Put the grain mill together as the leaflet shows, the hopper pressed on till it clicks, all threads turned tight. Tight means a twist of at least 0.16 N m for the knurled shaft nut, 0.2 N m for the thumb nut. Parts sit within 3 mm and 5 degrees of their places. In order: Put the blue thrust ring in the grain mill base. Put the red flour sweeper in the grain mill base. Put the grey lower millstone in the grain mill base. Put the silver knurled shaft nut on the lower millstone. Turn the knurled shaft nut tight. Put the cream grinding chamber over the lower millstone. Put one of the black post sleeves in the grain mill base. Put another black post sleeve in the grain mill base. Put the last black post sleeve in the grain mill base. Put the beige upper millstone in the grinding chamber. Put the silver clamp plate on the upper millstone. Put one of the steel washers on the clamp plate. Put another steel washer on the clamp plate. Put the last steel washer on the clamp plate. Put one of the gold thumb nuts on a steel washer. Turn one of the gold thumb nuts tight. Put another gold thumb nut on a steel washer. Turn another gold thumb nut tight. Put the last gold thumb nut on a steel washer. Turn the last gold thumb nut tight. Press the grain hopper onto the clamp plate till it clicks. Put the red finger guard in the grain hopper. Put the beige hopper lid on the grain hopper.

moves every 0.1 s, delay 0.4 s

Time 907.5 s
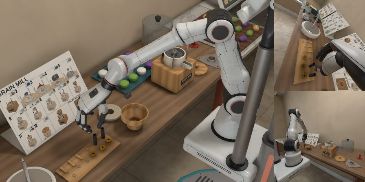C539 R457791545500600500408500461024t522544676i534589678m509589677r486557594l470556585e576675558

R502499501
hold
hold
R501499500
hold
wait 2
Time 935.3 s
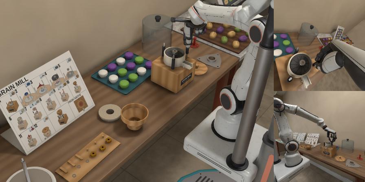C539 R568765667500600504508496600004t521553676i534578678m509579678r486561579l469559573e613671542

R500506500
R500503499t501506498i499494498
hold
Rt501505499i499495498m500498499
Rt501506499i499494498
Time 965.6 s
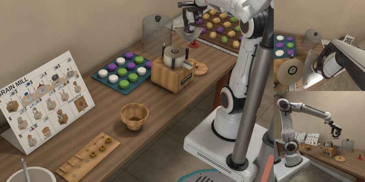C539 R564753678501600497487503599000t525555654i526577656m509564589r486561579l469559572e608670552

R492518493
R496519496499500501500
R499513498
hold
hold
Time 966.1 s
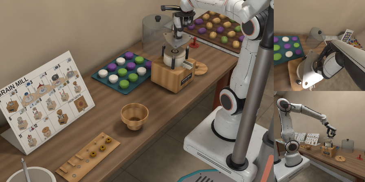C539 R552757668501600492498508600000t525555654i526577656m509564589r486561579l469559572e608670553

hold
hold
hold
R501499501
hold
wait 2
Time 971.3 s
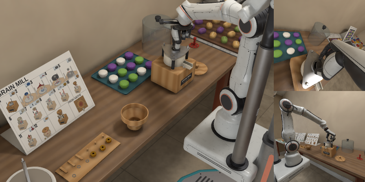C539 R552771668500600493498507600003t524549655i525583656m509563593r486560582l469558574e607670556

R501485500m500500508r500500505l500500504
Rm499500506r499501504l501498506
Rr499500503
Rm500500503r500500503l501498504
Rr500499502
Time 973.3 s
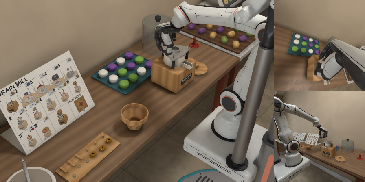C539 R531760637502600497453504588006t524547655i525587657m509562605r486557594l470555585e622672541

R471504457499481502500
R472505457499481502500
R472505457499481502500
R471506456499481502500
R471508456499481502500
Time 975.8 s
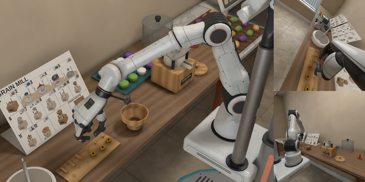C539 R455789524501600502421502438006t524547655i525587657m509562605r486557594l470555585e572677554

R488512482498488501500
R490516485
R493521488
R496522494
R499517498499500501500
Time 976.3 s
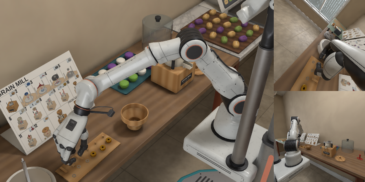C539 R442798504501600501447502415006t524547655i525587657m509562605r486557594l470555585e549692548

R500508500
R501501500
hold
hold
hold
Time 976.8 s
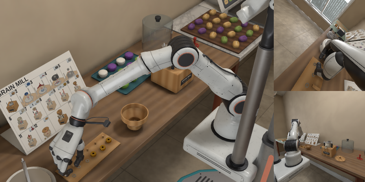C539 R439807500501600500448501415006t524547655i525587657m509562605r486557594l470555585e544696546

hold
hold
R502499500
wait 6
R501507501
R501516502
R501519502
R501516501
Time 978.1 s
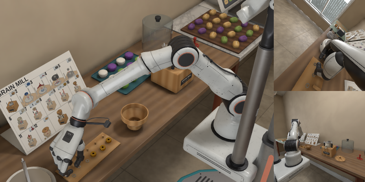C539 R440807500500600500448500415006t524547655i525587657m509562605r486557594l470555585e544696546

R501514501
R501512501
R501507500
hold
hold
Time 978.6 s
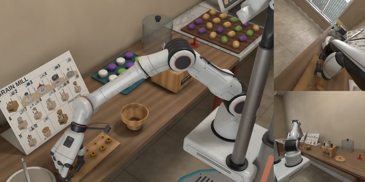C539 R440816501500600500448500415006t524547655i525587657m509562605r486557594l470555585e541699546

Rt500503500i500498501
Rt500505500i500496501
Rt500505500i500496501
Rt500504500i500495500
Rt500503500i501495500
Rt500499500i500499500
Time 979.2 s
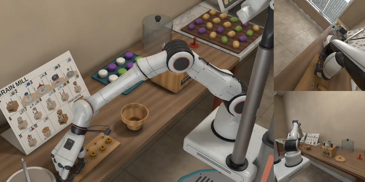C539 R439818501500600500448500415004t524549655i525585656m509562605r486557594l470555585e540700546

R502501501t500501498i500498498m500500499r500500499l500501499
Rt501504497i501496497m500500496r500500496l501501497
Rt501506497i501495498m500499495r500500496l501501496
R501496501m500500495r500500496l501501496
R501492500m500500495r500500496l501501496
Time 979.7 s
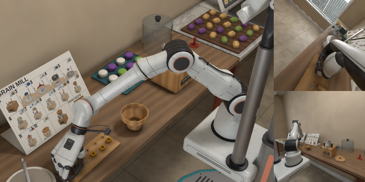C539 R439818501500600500448500415000t524552655i526582657m509562605r486557594l470555585e540700546

R501487500i501494498m500500496r500501496
R501485500m500500496r500501496l500501497
R501483500i501494497m500500496r500501496l500501497
R501482500m500500496r500501496l500501497
R501488500m500500496r500501496l500501497
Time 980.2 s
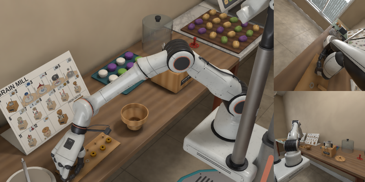C539 R440816501500600500448500415000t524552654i526582657m509562598r486558587l470557579e541699546

R501495500
Rm500502498r499502498l500501498
hold
R501497500
R501485500
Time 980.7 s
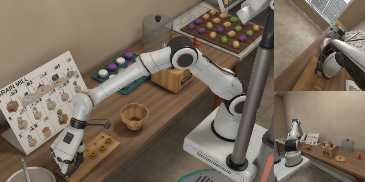C539 R439809501500600500448500415000t524551655i526581657m509562591r486559581l469559574e543697546

R502471501
R503462503
R505461506
R507462512
R510464517
R514469523500501500500
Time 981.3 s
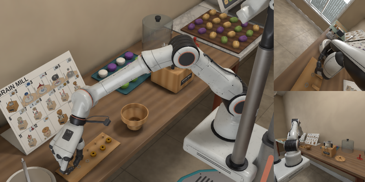C539 R440802501500600500448500415000t524551655i526581657m509563590r485561580l469560572e547693547

R517475527500502499500
R518482531500502499500
R519487533500502499500
R520491535501502499500
R521493536501502499500
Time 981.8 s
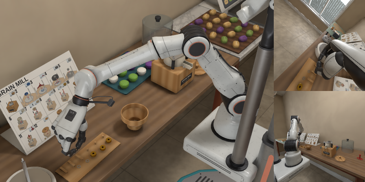C539 R444784508499600500447499415000t524551655i526581657m509563590r485561580l469560572e555686550

R521495535500502499500
R521495535500502499500
R521494536
R522494536501502498500
R521495535501502498500
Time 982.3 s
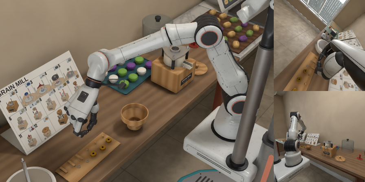C539 R455777528499600499443499418000t524551655i526581657m509563590r485561580l469560572e569678557

R521495536501502499500
R521494536
R521494535501501499500
R521494536501502499500
R521494536500502498500
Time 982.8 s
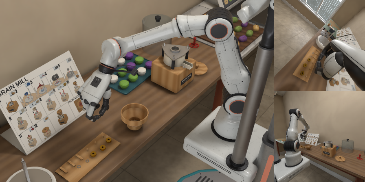C539 R466774546499600499440499420000t524551655i526581657m509563590r485561580l469560572e579674561

R521495536500502498500
R521495536501502499500
R521495535
R521494535501502499500
R521495536
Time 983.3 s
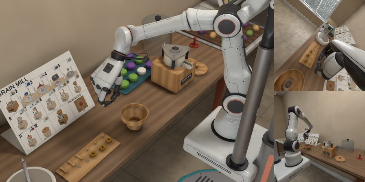C539 R476771565499600499437499422000t524551655i526581657m509563590r485561580l469560572e586672564

R520495536500502498500
R520494536
R521494536501502499500
R521495536
R521495536501502499500
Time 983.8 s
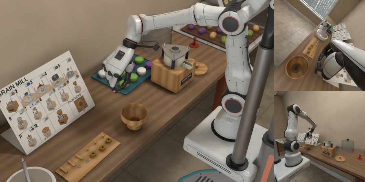C539 R487768584499600500435499424000t524551655i526581657m509563590r485561580l469560572e591672565

R520495535
R520494535500502499500
R521494536
R521495535501502499500
R521495536501502498500
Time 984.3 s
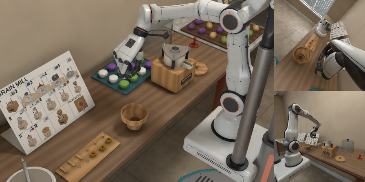C539 R498765603499600500432499427000t524551655i526581657m509563590r485561580l469560572e593672568

R520495535500502498500
R520495536
R521495536501502499500
R521494535501502499500
R521494535500502499500
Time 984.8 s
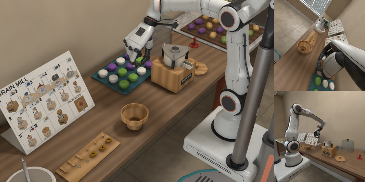C539 R508763620499600500430499429000t524551655i526581657m509563590r485561580l469560572e593672572

R520495536500502499500
R520495535
R520495534501502499500
R521494535
R521495535501502499500
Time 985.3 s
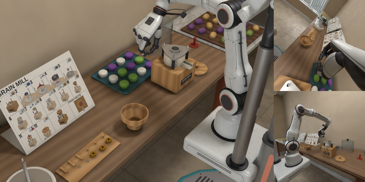C539 R519759641500600499427499432000t524551655i526581657m509563590r485561580l469560572e591675582

R520495534
R519496532500502500500
R517498529500502499500
R514504523501502499500
R510510516
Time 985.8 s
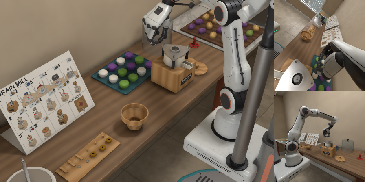C539 R530756660500600500425500434000t524551655i526581657m509563590r485561580l469560572e591679593

R505516508
R502518503
R501512500
hold
hold
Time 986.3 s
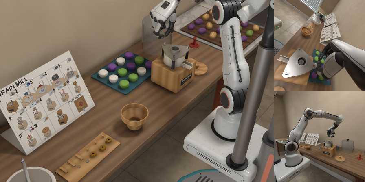C539 R537759673500600499423500437000t524551655i526581657m509563590r485561580l469560572e591684601

hold
hold
hold
R500499498
hold
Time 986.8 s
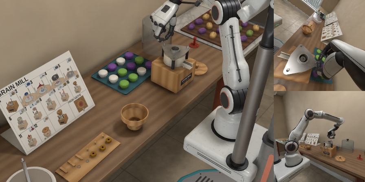C539 R538763674501600500423500437000t524551655i526581657m509563590r485561580l469560572e591684602

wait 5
R500506499
R500512500500500501500
R500513500
R501510500
R501508499
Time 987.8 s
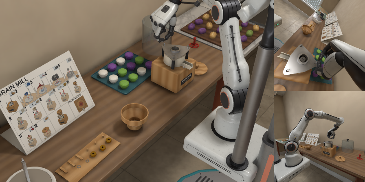C539 R537763673501600500423500436000t524551655i526581657m509563590r485561580l469560572e591684601

R501508499
R501506499
R501504499
hold
Rt501505498i501494496m500501499r500501499
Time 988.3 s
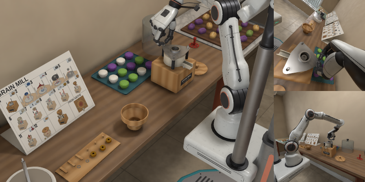C539 R537770674500600500423500436000t525551655i526581657m509563590r485561580l469560572e591685603

R500500499
hold
Rt501505498i501496498
Rt500502500i500499500
Rt500499500i500501500
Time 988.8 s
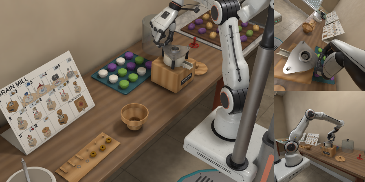C539 R537771674500600500423500436000t525551655i526581656m509564589r486561580l469560572e591685603

Ri500502500
Rt500497500i500503500
Rt500497500i500503500
R501499499t500497500
hold
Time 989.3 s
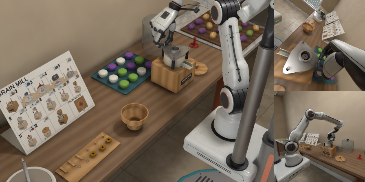C539 R537772674500600500423500436001t525551655i526581656m509564589r486561579l469560572e591685603

R501498499
R501492499
R501486499i499501500m500498506r500499502l500499502
R500482499i499501501m500499508r500497509l501497508
R500482499t500501500m500500508r501498506l500498505
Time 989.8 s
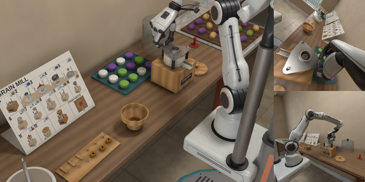C539 R537771674500600500423500436006t525547655i526584656m509564589r486561579l469560572e591685603

R500489499m500500504r500496506l502497505
R501496499m499500503r500497505l501498504
Rm499500503l501498504
Rm500500503r500500503
R500498499t500499500i500501500m500500503r500501502l500500502
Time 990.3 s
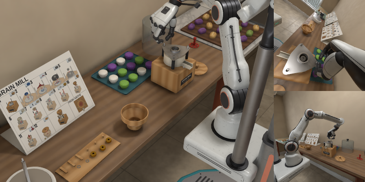C539 R537764674500600500423500436006t525548655i525586657m509563598r486558587l469556579e591684602

R499491497m500500503r500501502
R497485494m500500503l500501502
R494486487m500500503r500501501
R490493481500499500500
R484498471m500500502
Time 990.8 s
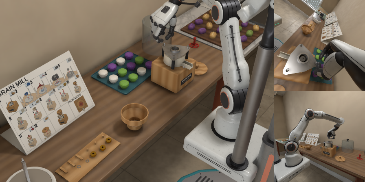C539 R537763673500600500423500436006t525547655i525587657m509562602r486556593l470555583e591684602

R479501462
R475501455
R474501453
R474502453499499501500
R475502454499499501500
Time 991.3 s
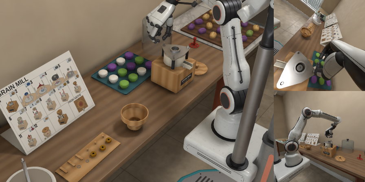C539 R531760663500600500423500436006t525547655i525587657m509562605r486557594l469555585e591681596

R475501454
R474501453
R474502454500499501500
R474503455
R474504453
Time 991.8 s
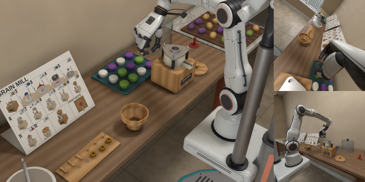C539 R515762636501600500424501435006t525547655i525587657m509562606r486557594l469555585e592674578

R475505454
R475506455499499502500
R474507454
R474509454
R474509455
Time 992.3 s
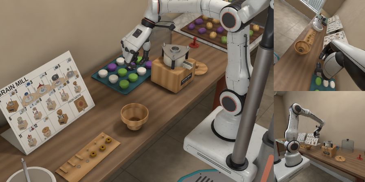C539 R502764614502600500425501434006t525547655i525587657m509562606r486557594l469555585e593672570

R475510456499499501500
R475511455
R475513456
R475513456
R475513457
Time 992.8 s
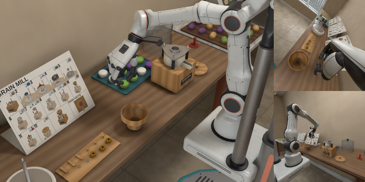C539 R486769586502600500426501433006t525547655i525587657m509562606r486557594l469555585e592671564

R474515456500499502500
R475516456
R475517456499499502500
R476517458
R475517458
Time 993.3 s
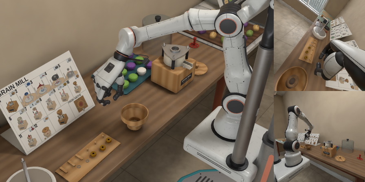C539 R472777563502600500426502433006t525547655i525587657m509562606r486557594l469555585e584673563

R475517457
R476516457
R476517456499499502500
R475517457
R477516462
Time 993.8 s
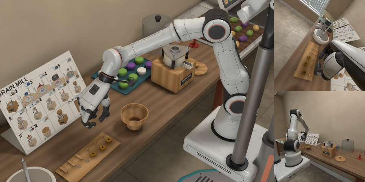C539 R458787539502600500427502432006t525547655i525587657m509562606r486557594l469555585e571677559

R481516467
R486518475
R490520483499499502500
R494521491
R497521496
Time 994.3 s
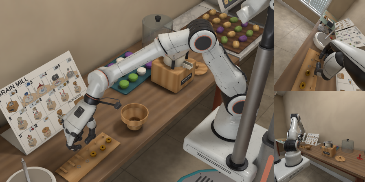C539 R446796518502600500428502431006t525547655i525587657m509562606r486557594l469555585e557685552

R499513500
hold
R501499501
hold
hold
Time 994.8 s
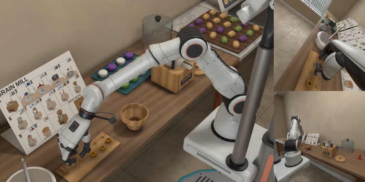C539 R443807512501600500428501430006t525547655i525587657m509562606r486557594l469555585e551690549

hold
hold
R502498501
hold
R501499501
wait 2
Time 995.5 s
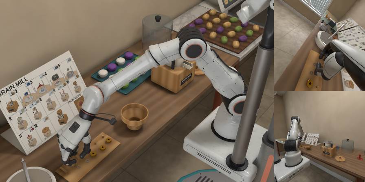C539 R443807512500600499428500430006t525547655i525587657m509562606r486557594l469555585e551689550

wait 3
R502508500500501500500
R502516500501501501500
R502519500
R501516500
R501515501
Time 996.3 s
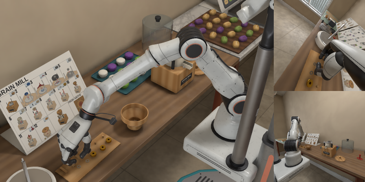C539 R443807513500600499428500431006t525547655i525587657m509562606r486557594l469555585e551690550

R501513500
R501508500
hold
hold
Rt500503500i500498501
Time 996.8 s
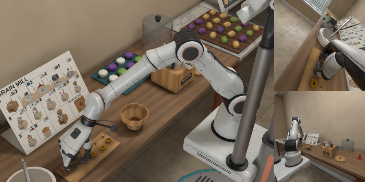C539 R443816513500600500428500431006t525547655i525587657m509562606r486557594l469555585e548692549

Rt499505500i500496501
Ri500495500
Rt500504500i501495500
Ri500495500
Rt501498499i500500501
